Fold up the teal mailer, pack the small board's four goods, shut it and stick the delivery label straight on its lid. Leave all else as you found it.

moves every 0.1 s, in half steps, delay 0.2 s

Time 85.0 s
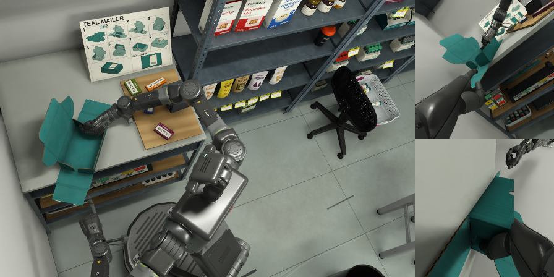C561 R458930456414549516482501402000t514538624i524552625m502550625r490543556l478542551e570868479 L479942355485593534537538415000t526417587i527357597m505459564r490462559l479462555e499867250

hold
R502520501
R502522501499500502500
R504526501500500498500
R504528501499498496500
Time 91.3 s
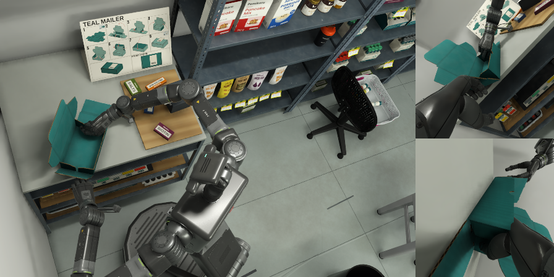C561 R459932456417554516481501402000t514539623i524552625m502550625r490543556l478542551e568866479 L468926379479596521524526406046t515484625i521424625m504422626r488422621l473420609e483876268

L490498509512502514500m499499499
L495500505506502507500
Lm499500499
hold
Lm501501500
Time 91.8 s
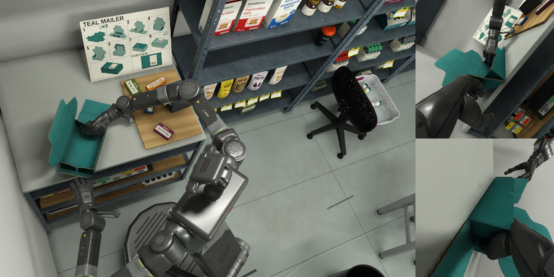C561 R459932456417554516482501402000t514539623i524552625m502550625r490543556l478542551e568866479 L466925380468589534515540410048t515484625i521422625m504421625r488422621l473420609e486878265

L497498505498500499500
L492486517487508499500
L485472531475516498500m500500501
L481462540467522498500
L484462541466524496500
L486458541467524498500
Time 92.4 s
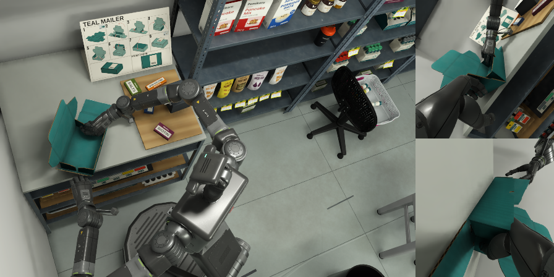C561 R459932456417554516481501402000t514539623i524552625m502550625r490543556l478542551e568866479 L464923382470591528511533406047t515484625i521422625m504422625r488422621l473420609e482875269

L486454541469524500500e458460572
L491456548473522501500
L496464557480516501500
L503482563487508499500
L505498563m500499499
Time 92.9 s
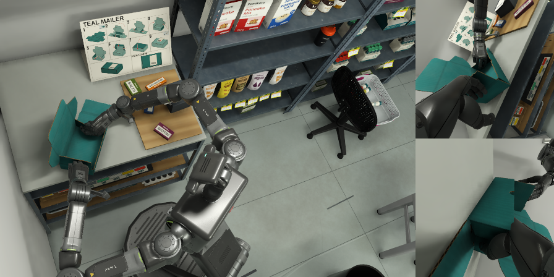C561 R459932456417554516482501402000t514539623i524552625m502550625r490543556l478542551e568866479 L461912391474596508492506401047t515484625i521422625m504423626r488422621l473420609e471866286

L506516556
L506528548m500496500
L505540536m500497501
L503550528i501493502m500499501
L501556514i501492502m500501500
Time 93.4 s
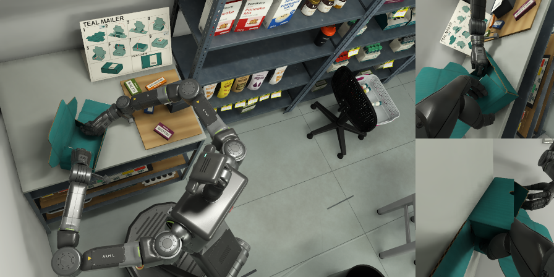C561 R459932456417554516481501402000t514539623i524552625m502550625r490543556l478542551e568866479 L462912404475597504488501401044t515484625i521428624m504422625r488422621l473420609e467866302

L499558504i501493502
L498540500e502512500
Li500499500
Li500502499
hold
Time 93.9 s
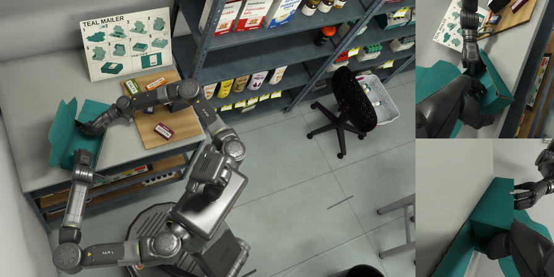C561 R459932456417554516481501402000t514539623i524552625m502550625r490543556l478542551e568866479 L463923408475597504488501401049t515484625i521419626m504422625r488422621l473420609e468872305

Li500503499
L489510499500500508500t500494500i500499500r500504501l500505500
L476524496501500522500i500499500
L466530496504500534500r500505500
L466528496507500537500t500495500m500500501r500506500l500505500
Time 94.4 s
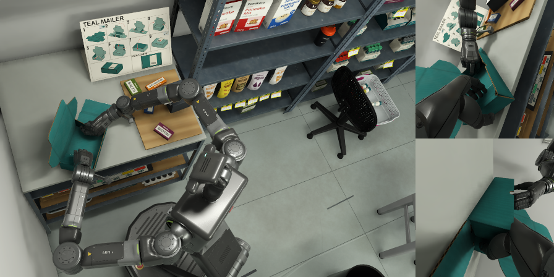C561 R459932456417554516481501402000t514539623i524552625m502550625r490543556l478542551e568866479 L462925408471596505488501401047t515482625i521419625m504422625r488424622l473422609e468872305

L468520498509502537500t500495500m500501500r500506500l500505500
L473516499511504536500t500495500i499500500m500501500r500505500l500505500
L475510498511504536500t500495500r500500499l500505500
L477510498511504536500t500495500r500499500l500505500
L481508499510502531500t500495500r500499500l500505500
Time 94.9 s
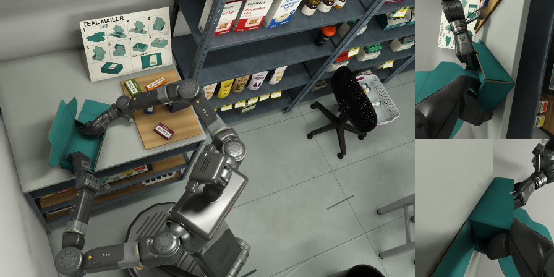C561 R459932456417554516481501402000t514539623i524552625m502550625r490543556l478542551e568866479 L454930407444582513485505401040t515474625i521417625m504422625r487430622l472430609e470878302

L489506499t500495500i501500500l500505500
L493500498501500506500t500496500l500505500
L495500497t500495500l500505500
L495500497t500495500l500505500
L495502497t500495500i499500500m500501500l500505500
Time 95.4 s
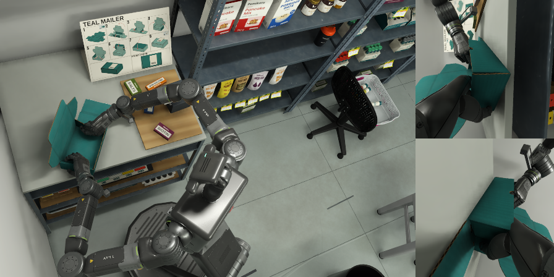C561 R459932456417554516481501402000t514539623i524552625m502550625r490543556l478542551e568866479 L451930407431570518482508402035t515467625i521415625m504421626r487429622l472437609e472884298

Lt500495500l500501500
Lt500493497i500504500m500503499r500495500l501482500
Lt502479491i500513499m500507498
Lt504468483i500521498m500512497r500497499l501484499
Lr500498500
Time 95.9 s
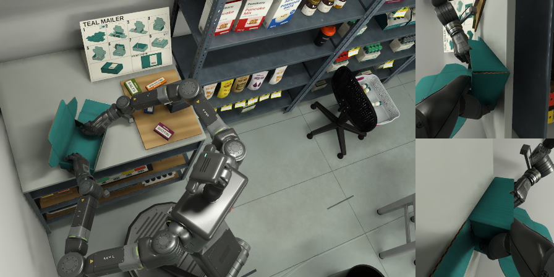C561 R459932456417554516481501402000t514539623i524552625m502550625r490543556l478542551e568866479 L450930406431570518482508402029t515462624i521415625m504421625r487426622l472432610e472884298

L501498506t504473485m500510498r500502499l500500499
Lt504472484i499514498r500503500l500502500
Lt505470483i499516497m501511497r500505499l500503500
L503498505t505470484r500505499l500503500
L503498503i500516497r500503500
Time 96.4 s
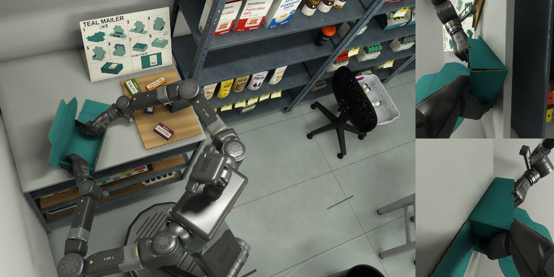C561 R459932456417554516482501402000t514539623i524552625m502550625r490543556l478542551e568866479 L450930406431570518482508402018t515456622i521422625m504425625r487425621l473423609e472884297

L502498501m500511497r500501500l500501500
L500498500r500500501l500499500
L500498500t504473485i500515497r500499500
L500498498
L500498498t504472484i500517497m500512497
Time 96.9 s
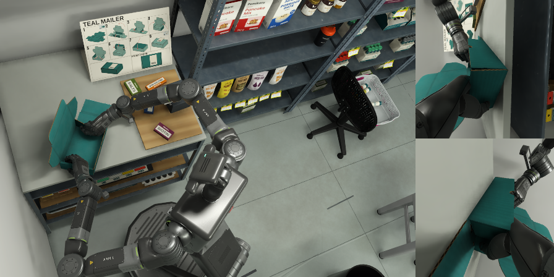C561 R459932456417554516482501402000t514539623i524552625m502550625r490543556l478542551e568866479 L450930405431570518482508402017t515455622i521422625m504425625r487428621l473425609e472883297

Lt503478489i499513498m500510498r500503499
Lt502484492i499510498m500509498
hold
Lt502481490i500512498m501510497
Lt503475487i500515498m501511497
L498498499t503474485i500516497
L499498496t503473485i499517497m500513497r501505499l500503500
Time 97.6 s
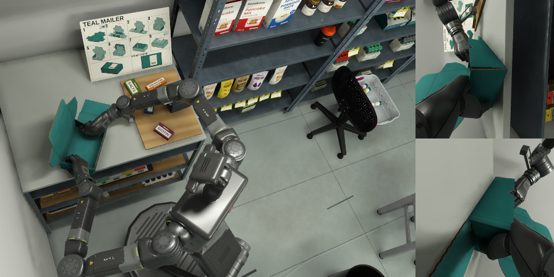C561 R459932456417554516482501402000t514539623i524552625m502550625r490543556l478542551e568866479 L450930405431570518482508402015t516454622i521423625m504426625r487428621l473424609e472883296

L499498494
L496498493t503474486
L496498493
L494498493
L494498493t502475486i500516496m500513496r500506499l499501500
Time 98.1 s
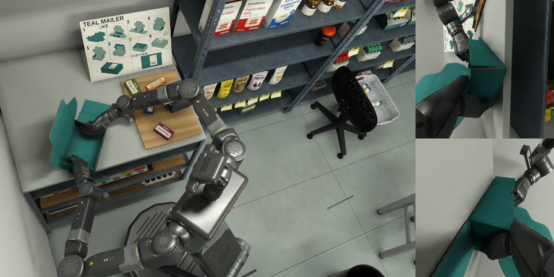C561 R459932456417554516482501402000t514539623i524552625m502550625r490543556l478542551e568866479 L450930404431570518482508402012t516453622i521425625m504427625r488428621l473427609e472883295

hold
Li499517496m500514496l500502500
hold
hold
hold
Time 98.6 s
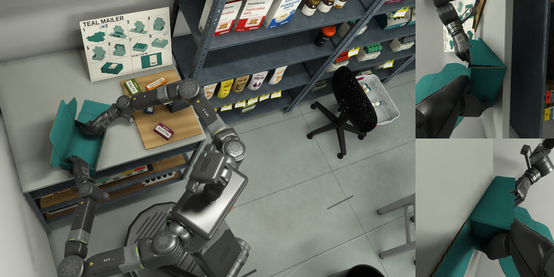C561 R459932456417554516482501402000t513539623i524552625m502550625r490543556l478542551e568866479 L450930404432571518482507402010t516451622i522427625m504428624r487429621l472428609e472883295

Lt501475487r501506499
hold
hold
L492498494t501474486m501512496r500507498l500502500
L492496492
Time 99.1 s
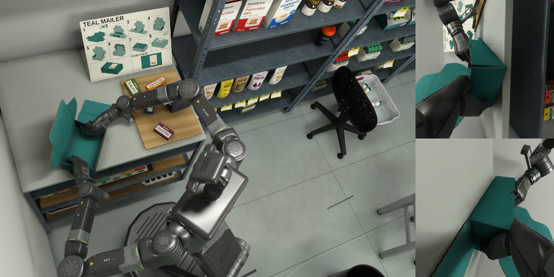C561 R459932456417554516482501402000t513539623i524552625m502550625r490543556l478542551e568866479 L451930404432571518482507402007t516451622i521429625m504429624r488430621l473429609e472882295

L492496492
L491496490
L491496488t500476487m500512497l500503500
hold
L489498490
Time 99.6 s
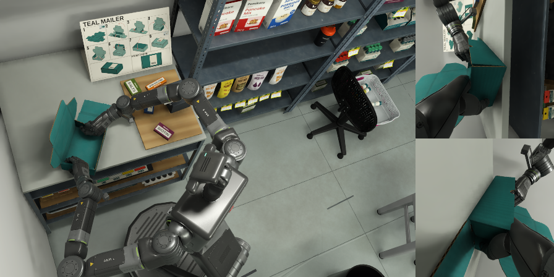C561 R459932456417554516482501402000t513539623i524552625m502550625r490543556l478542551e568866479 L451930403432571518482507402004t516449622i521431624m505431624r488430621l473428609e472882294

L489498490
R501522504
hold
hold
Lt499477487i500512497m500512496
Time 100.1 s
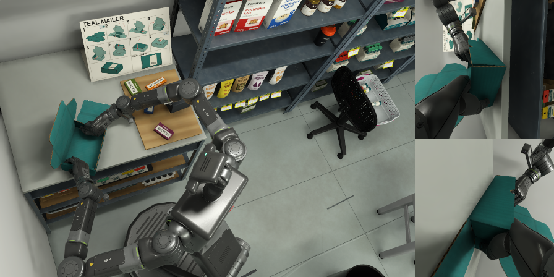C561 R459932456417554516481501402000t513539623i524552625m502550625r490543556l478542551e568866479 L451930402432571517482506402004t516449622i521431624m505431625r487430621l473429609e472882294

L488502495t498484492i500509498m500510497
L489510499t497488494i500506499m500509497r501506498
L492516502t498490495i500504499m500508497
L493522506t498492496i500503499m500507498r500505499l500502500e503510503
L494528510i500501499r500504499
L495534512t499492497i501500500m500505499
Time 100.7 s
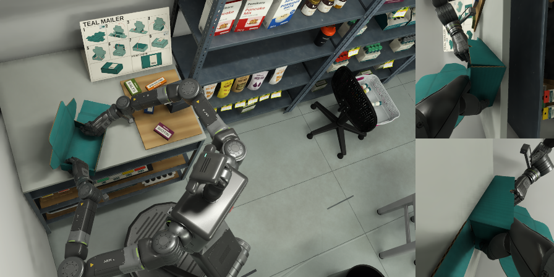C561 R459932455417554517481501402000t513539623i524552625m502550625r490543556l478542551e568866479 L450931403432571518482508402005t515450623i521431624m504431625r488430620l473429609e473883294

R499524504 L495538512t502487495i500500501m500502500r500500501l500501500
R499526504 Lt503487495
Li499500500
Lt504487495r500501500
R499526504
